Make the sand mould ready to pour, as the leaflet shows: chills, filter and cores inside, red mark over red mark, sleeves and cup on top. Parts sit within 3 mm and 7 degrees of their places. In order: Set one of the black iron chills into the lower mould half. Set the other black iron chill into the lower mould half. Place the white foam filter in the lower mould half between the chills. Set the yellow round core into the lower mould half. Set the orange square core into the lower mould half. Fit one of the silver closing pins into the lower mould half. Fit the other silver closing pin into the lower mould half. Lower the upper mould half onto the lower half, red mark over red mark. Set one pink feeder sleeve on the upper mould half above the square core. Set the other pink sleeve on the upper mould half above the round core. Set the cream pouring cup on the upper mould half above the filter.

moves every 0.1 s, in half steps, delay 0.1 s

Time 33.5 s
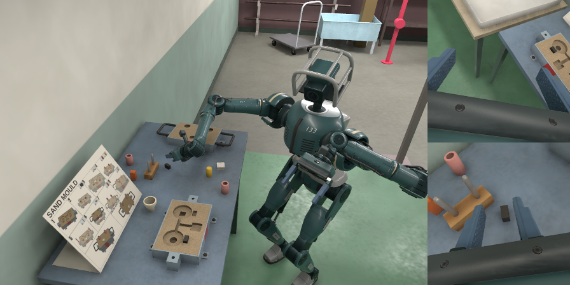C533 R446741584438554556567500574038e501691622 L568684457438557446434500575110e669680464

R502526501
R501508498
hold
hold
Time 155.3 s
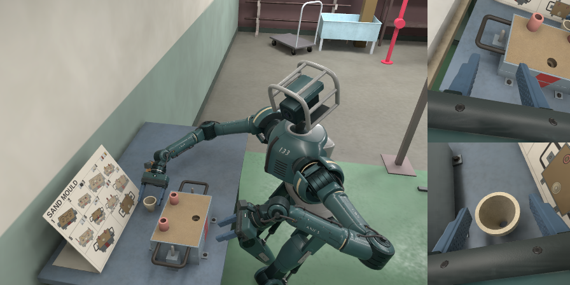C533 R430753512479555419403501525078e492721611 L504709437419558509511499599051e618698410

hold
hold
hold
hold
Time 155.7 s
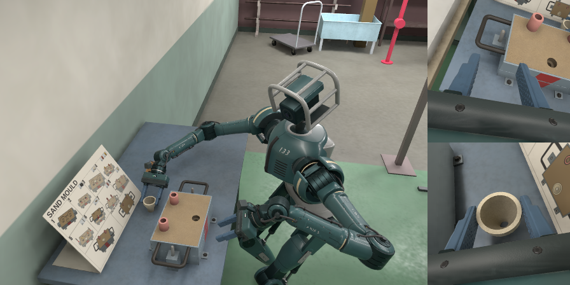C533 R430753512479555419403500525055e492721611 L504709437419558509511499599051e618698410

hold
hold
R500470500
R504438498
R508412486502504501500
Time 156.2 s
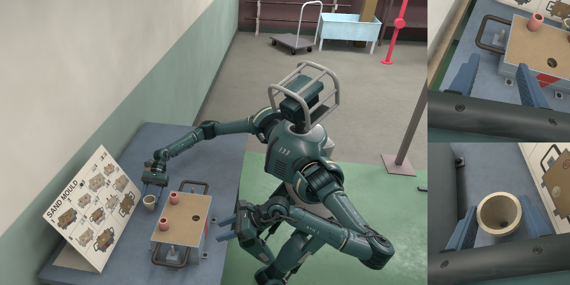C533 R430749512479555419403500525055e492720611 L504709437419558509511499599051e618698410

R517408473502506501500
R527412453500510500500
R538424439500512500500
R546438430500516500500
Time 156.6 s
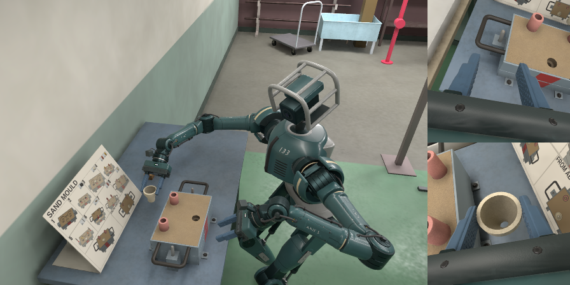C533 R434731505475555420405500530055e490710611 L504709437419558509511499599051e618698410

R554450425500518500500
R564464427501518498500
R574472433501516498500
R586478445500514500500
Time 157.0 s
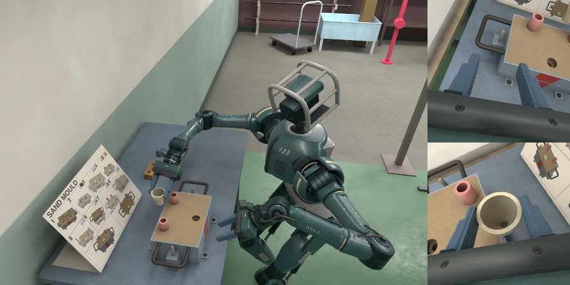C533 R446721489466556424409499541055e488700603 L504709437419558509511499599051e618698410

R595482457500512500500
R600486468500508500500
R602490472498506499500
R592506477499504497500
